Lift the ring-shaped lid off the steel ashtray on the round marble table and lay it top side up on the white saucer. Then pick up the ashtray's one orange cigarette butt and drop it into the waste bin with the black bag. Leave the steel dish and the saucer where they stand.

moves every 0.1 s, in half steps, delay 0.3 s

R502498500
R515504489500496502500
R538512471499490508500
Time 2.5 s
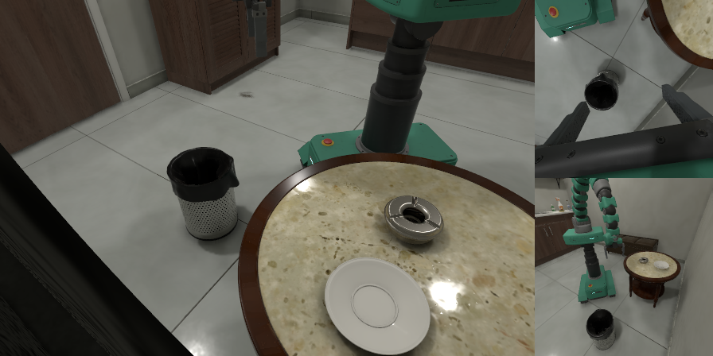C542 R491565416500600500516500401110e517446433

R558518453497484512500
R572522442495478514500
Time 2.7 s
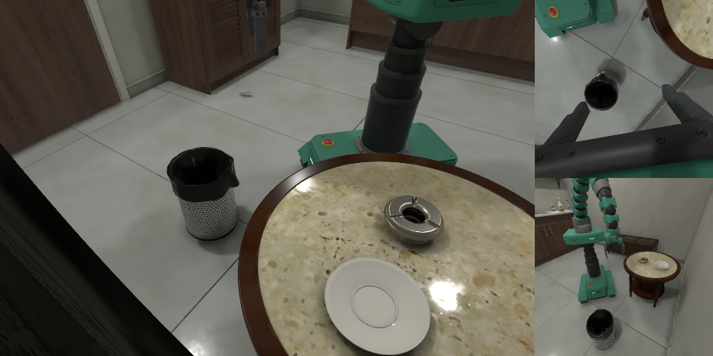C542 R491565416500600500517500401110e517446433

R577526436495476516500
R579526435493478517500
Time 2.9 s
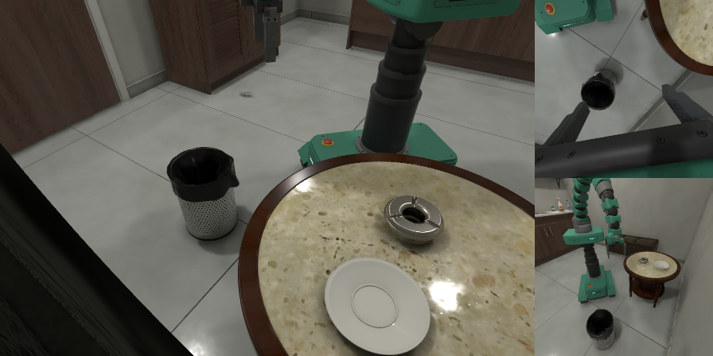C542 R498568410495600499523500403110e524447426

R579524435493478515500
R581524435491478515500
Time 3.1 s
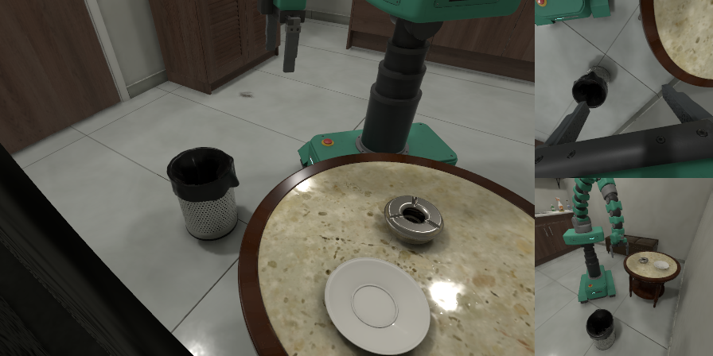C542 R506571403489599497532501405110e533449419

R579524433491476515500
R579526433491476515500
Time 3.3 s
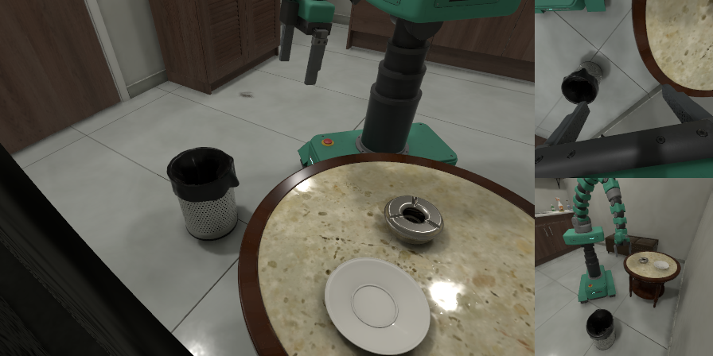C542 R512573397485599494538501407110e538450416

R579526433489478513500
R581524433489478513500
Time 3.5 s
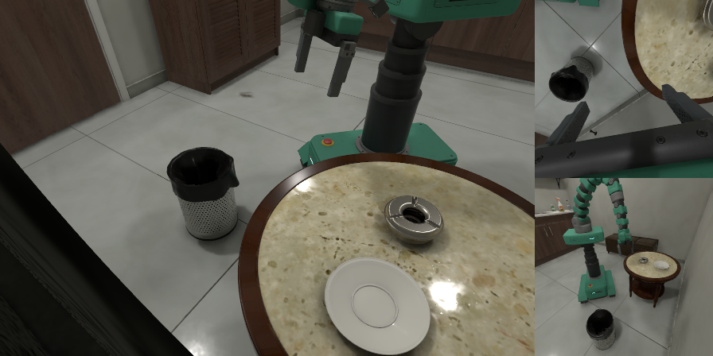C542 R521576390480597490546501411110e548453409

R581524433489478513500
R579524431487476511500
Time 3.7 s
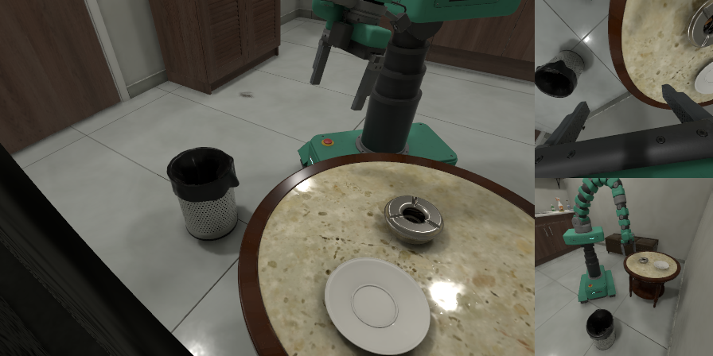C542 R532580380474595484555501417110e565459401

R579526433487476511500
R579530431487476511500
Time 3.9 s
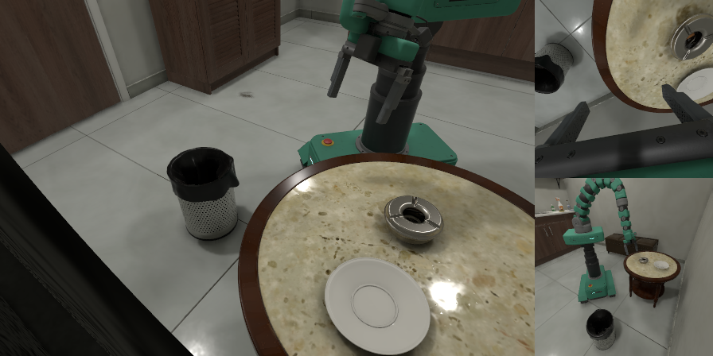C542 R541583373471593478562501421110e576463396

R575536432487478511500
R565542435487478509500
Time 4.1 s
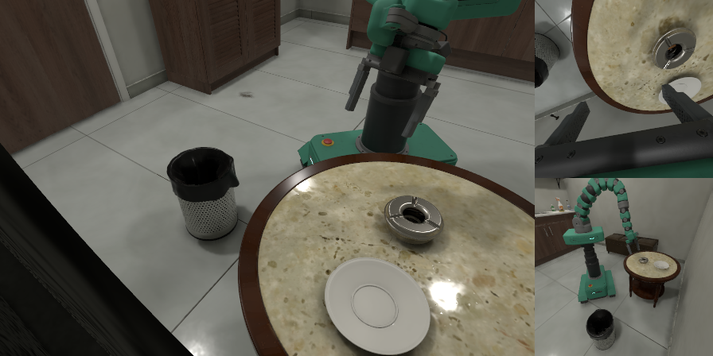C542 R547585367470591473567500426110e581466395

R547548442487480509500
R530554451489482507500
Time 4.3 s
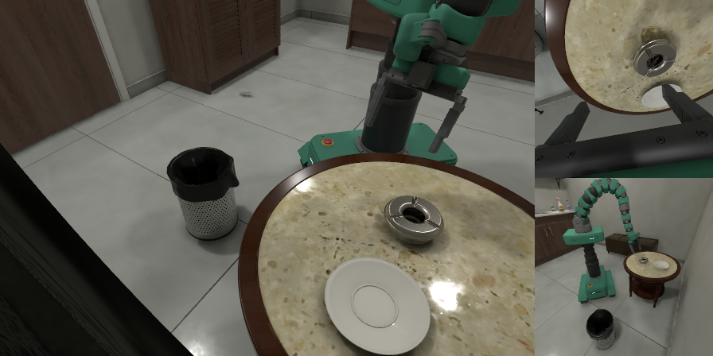C542 R557590358467588465575501433110e597475391

R514550469490486505500
R498542480492490503500
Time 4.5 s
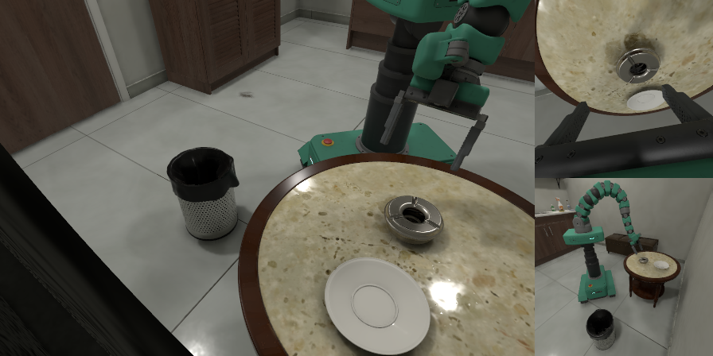C542 R563596351467585458580501439110e604483390

R497526486494492502500
R498512494
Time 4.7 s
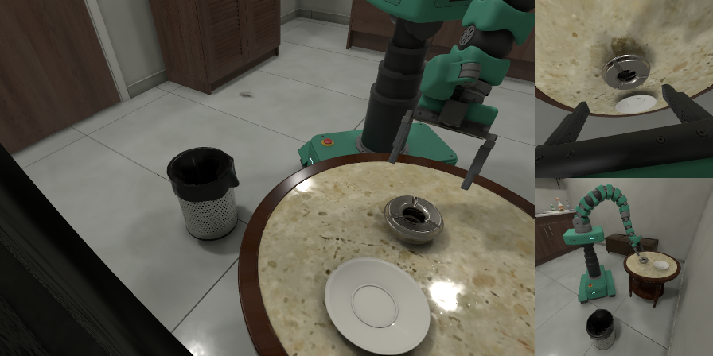C542 R565601348468583455582501443110e606487389

hold
hold
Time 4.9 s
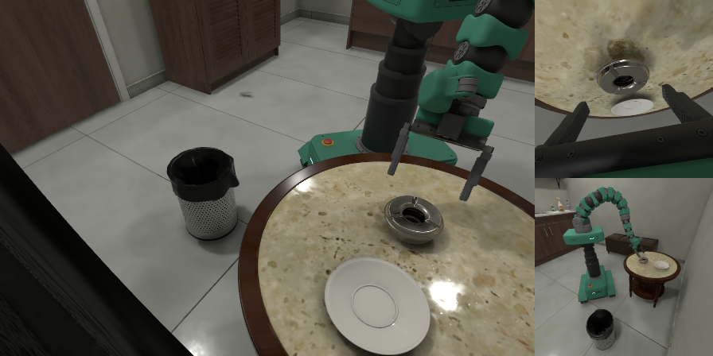C542 R565605346468582452584501446110e606493389

hold
hold
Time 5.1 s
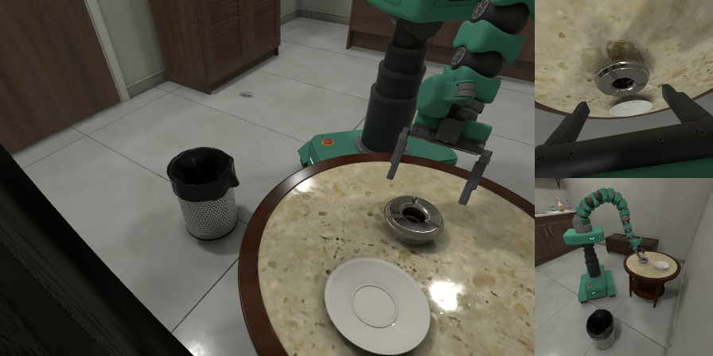C542 R565606346469581451585501447110e605495389

hold
R498496502
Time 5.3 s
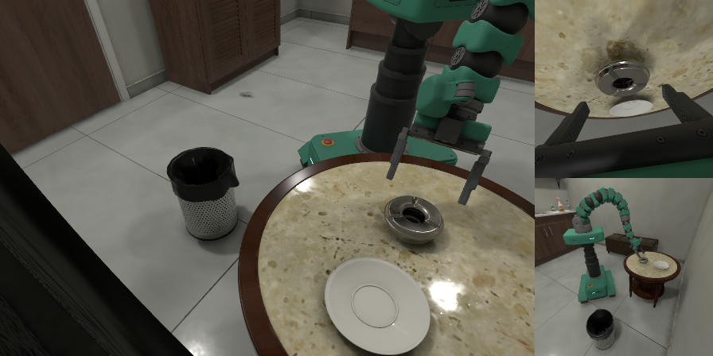C542 R565606346469581451585500447110e605495389

hold
hold
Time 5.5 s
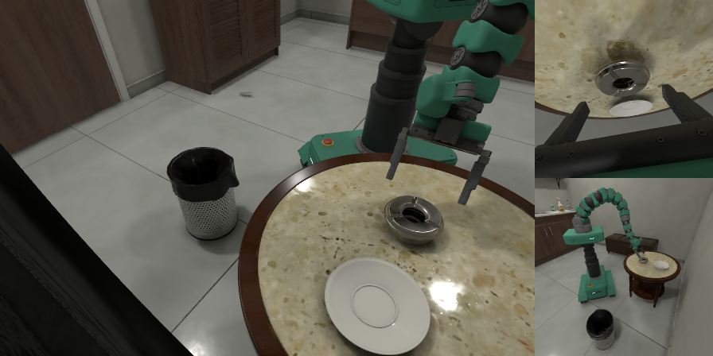C542 R565606346469581451585500447110e605495389

R500500496
R491512485500502500500
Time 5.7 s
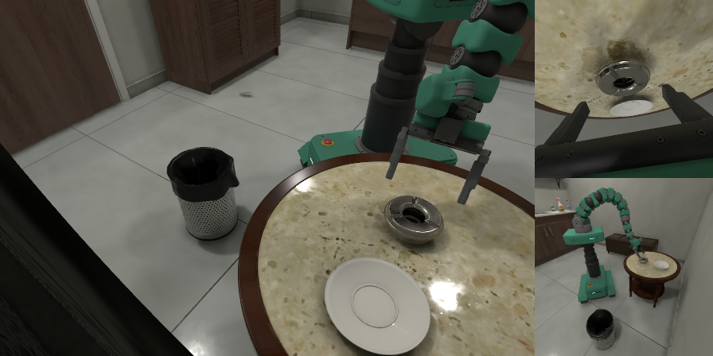C542 R564605346469581451585500447110e605495389

R484526475
R486532475
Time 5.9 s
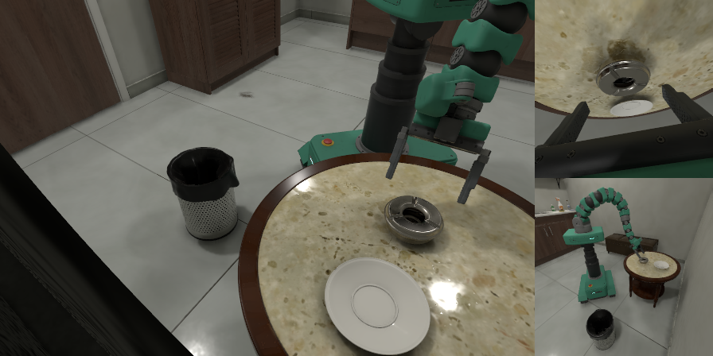C542 R564606346469581451585500447110e604495389

R490530475498500498500
R491526485
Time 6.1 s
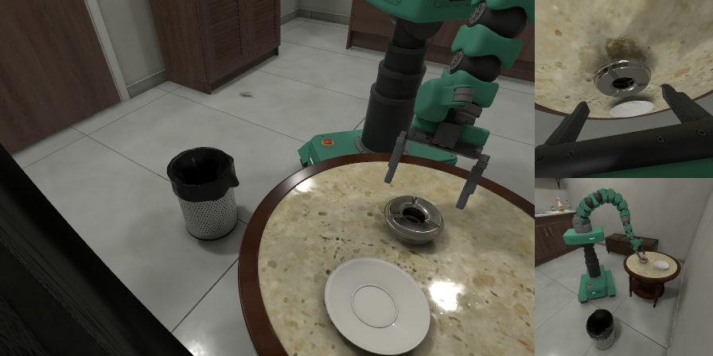C542 R562609344468582452584501446110e602498389

R497520492
R500508494
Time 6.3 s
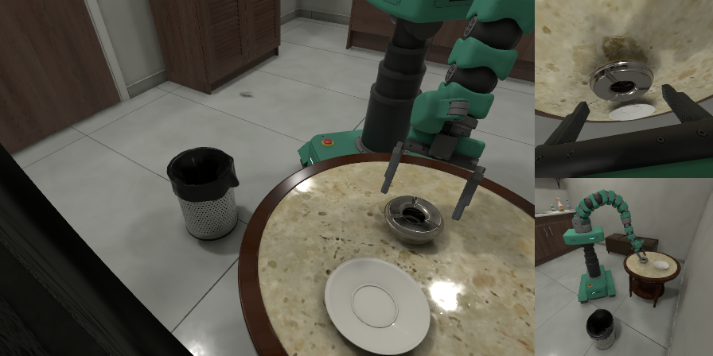C542 R562611341468581451584500446110e600500388

hold
hold
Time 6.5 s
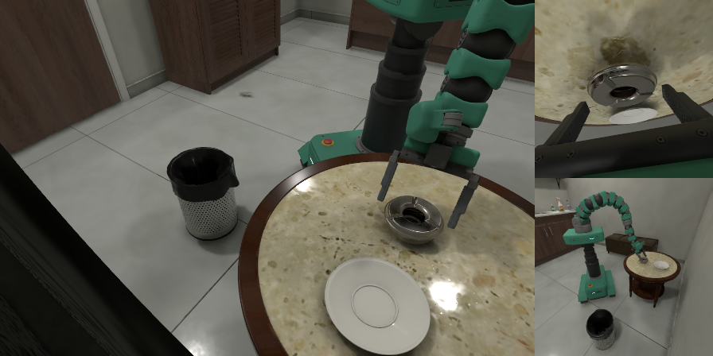C542 R561615340469582451584500446110e595503386

R500498500500500500496
hold
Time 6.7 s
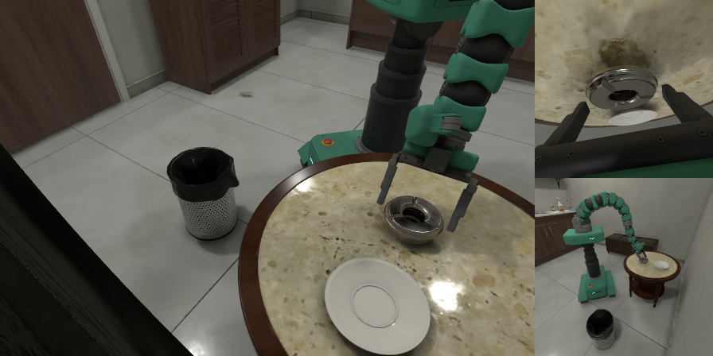C542 R561615340469581451584500446110e595504386

R500498500500500500496
hold
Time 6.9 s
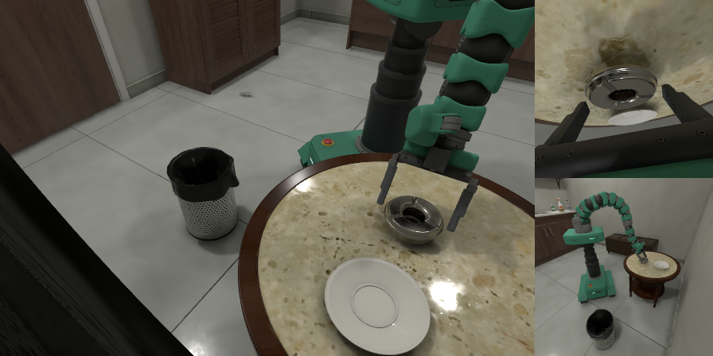C542 R561615340469581451584500446110e595504386

R500498500500500500496
hold
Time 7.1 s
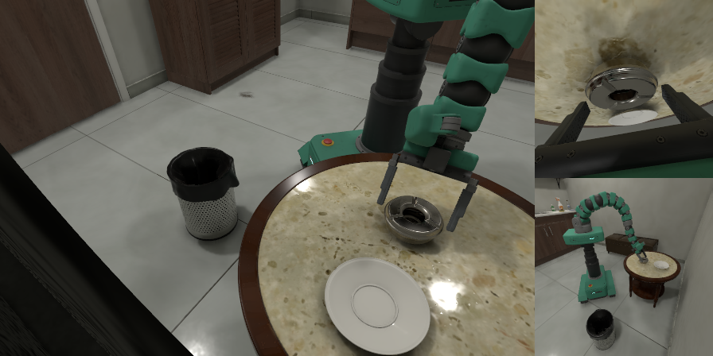C542 R561615340469581451584500446106e594504386

R500496500500500500496
hold
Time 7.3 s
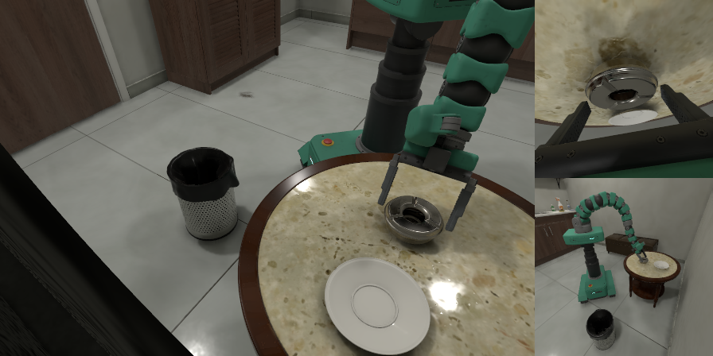C542 R561615340469581451584500446106e594504386

R500498500500500500496
hold
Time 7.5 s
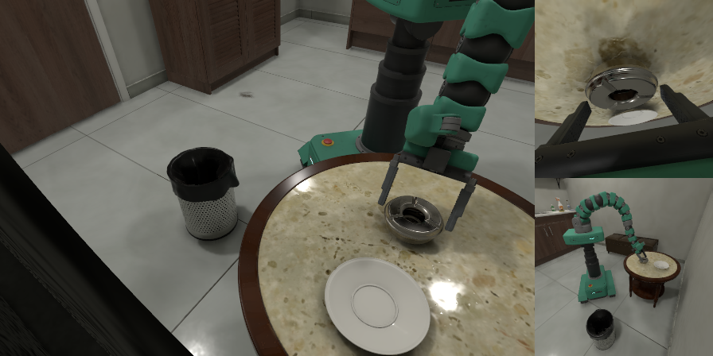C542 R561615340469581451584500446102e594504386

R500498500500500500496
hold
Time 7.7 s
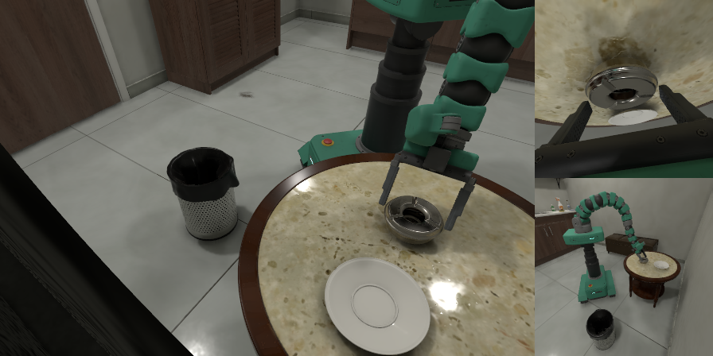C542 R561615340469581451584500446098e594504386

R500498502500500500496
hold
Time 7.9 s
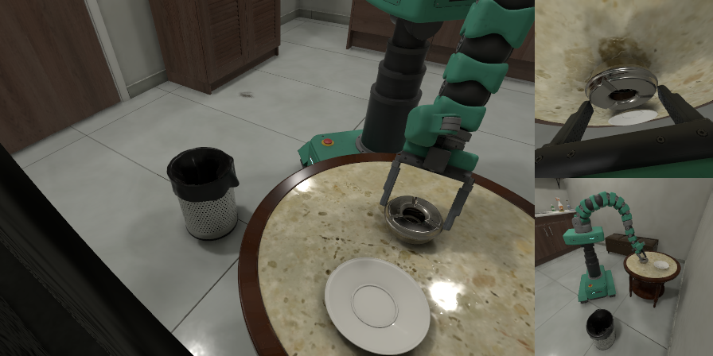C542 R561615340469581451584500446095e594504386

R500498500500502502496
R500498500500502500505
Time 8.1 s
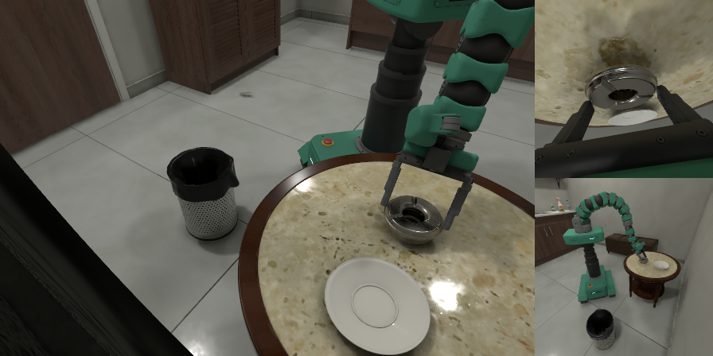C542 R561615340469581451584500446095e594504386

R502498500500500500500
hold
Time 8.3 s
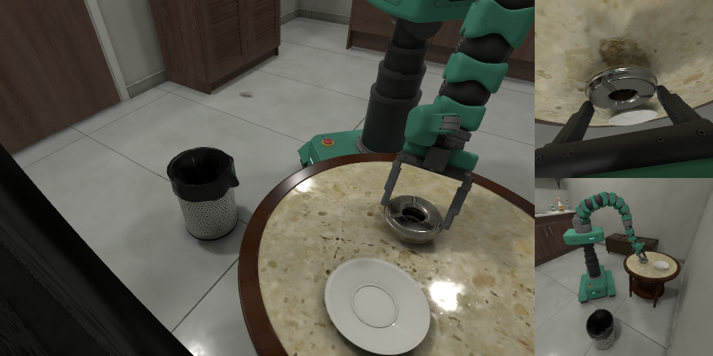C542 R561615340468581451584500445095e595504385

hold
hold
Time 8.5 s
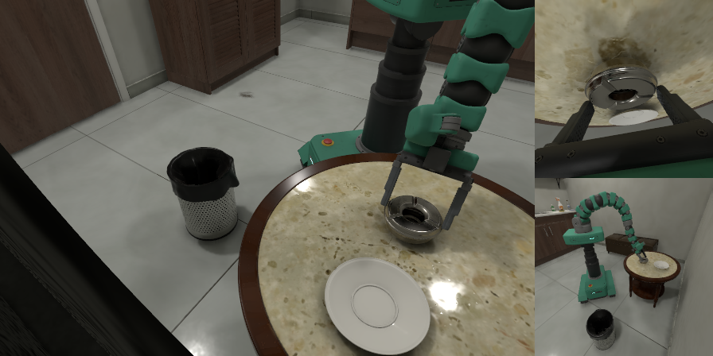C542 R561615340468581451584500445095e595504385

hold
hold
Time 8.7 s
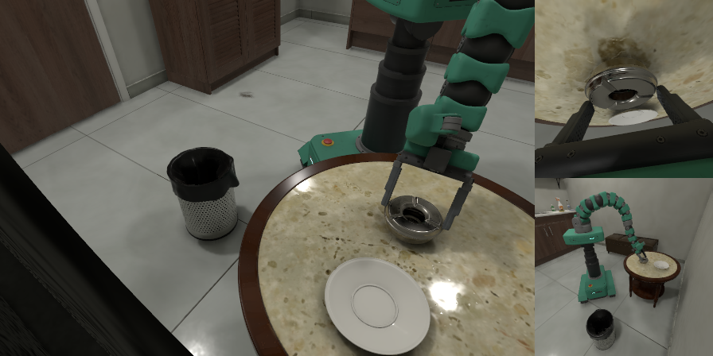C542 R561615340468581451584500445095e595504385

hold
R498474498
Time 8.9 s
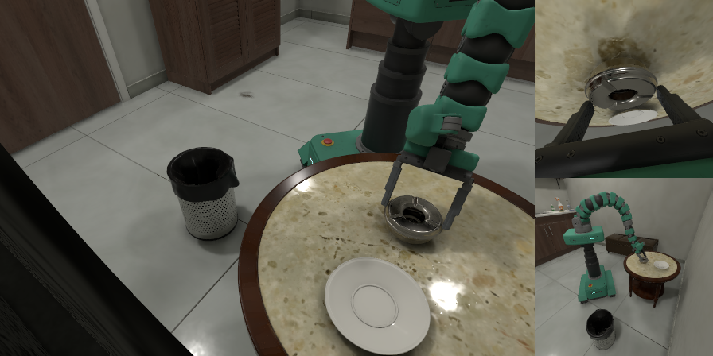C542 R561615340468581451584500445095e595504385

R493450493
R477442470
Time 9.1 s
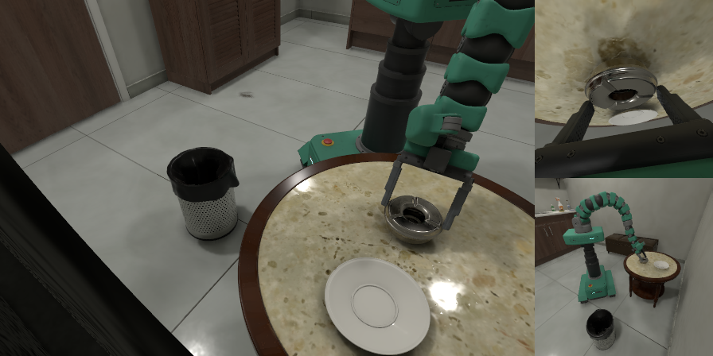C542 R561615340468581451584500445095e595504385

R464452447
R456470431
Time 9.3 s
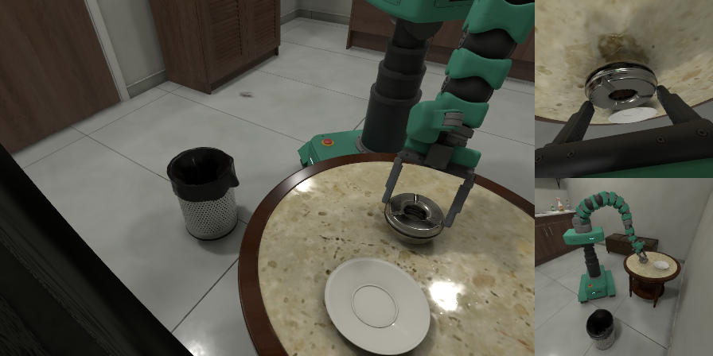C542 R560610339468581451584500445095e596499387

R452486426500498500500
R452498428
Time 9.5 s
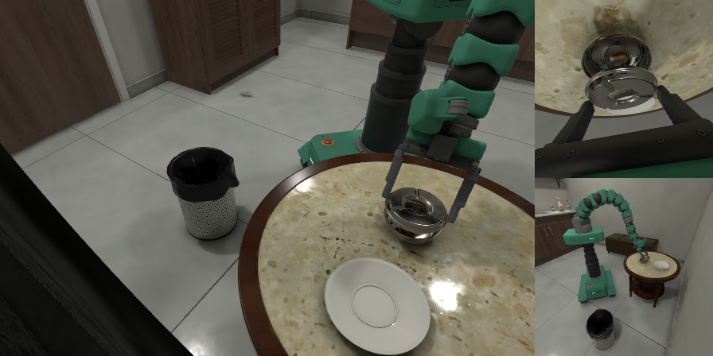C542 R556605333468581451584500445095e591495384

R454498429498498500500
R459500435
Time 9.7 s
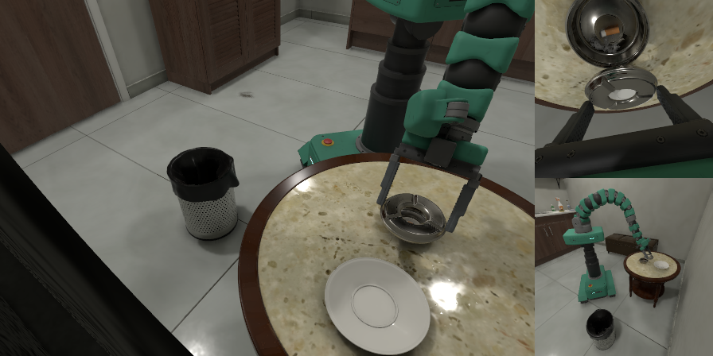C542 R551603325469582452584500446095e581493379

R463506439
R470514452
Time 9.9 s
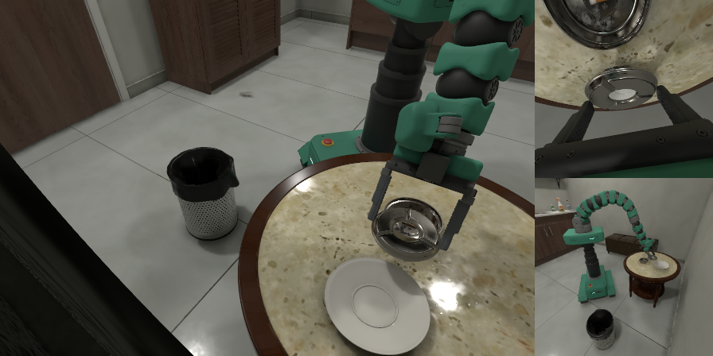C542 R547604320469582452584500446095e577494377

R477512460
R486512473
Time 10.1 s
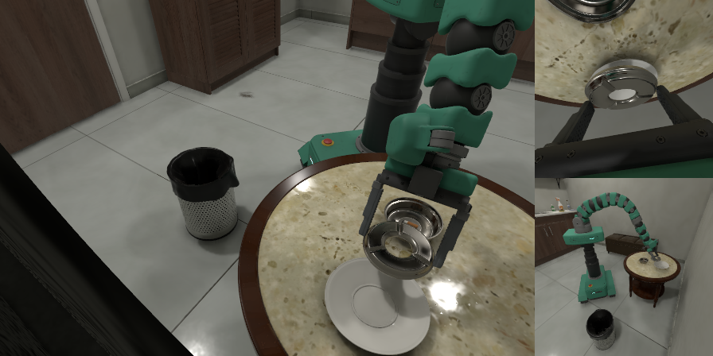C542 R542604313469582452584500446095e571496374

R497506486
R502500496
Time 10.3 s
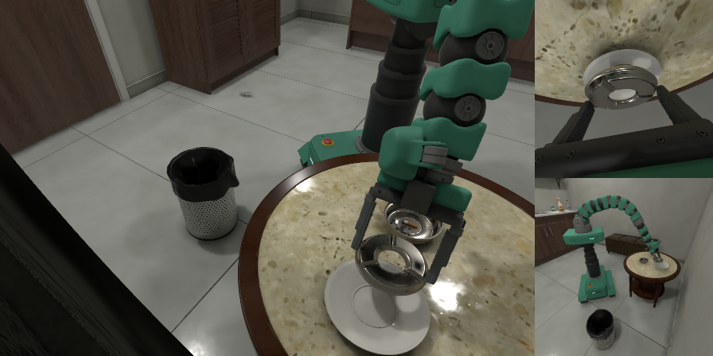C542 R537606308469581451584500446095e567501372

hold
hold
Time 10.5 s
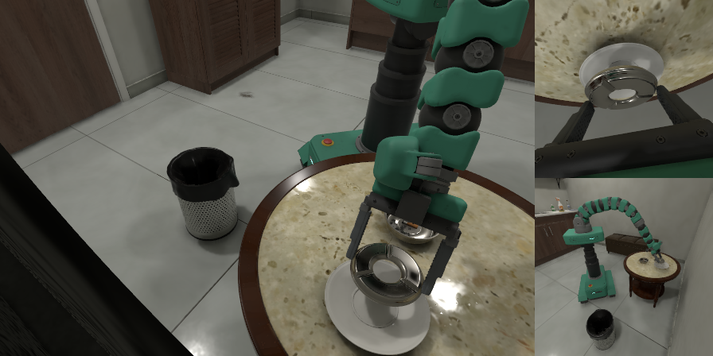C542 R537607306469581451584500446095e567503371

hold
hold
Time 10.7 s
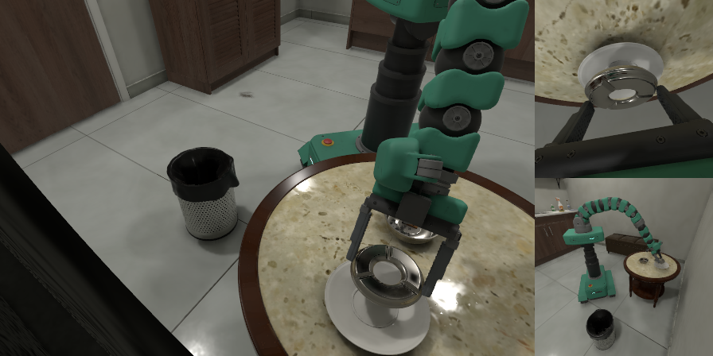C542 R537607306469581451584500446095e567503371

R502498500
hold
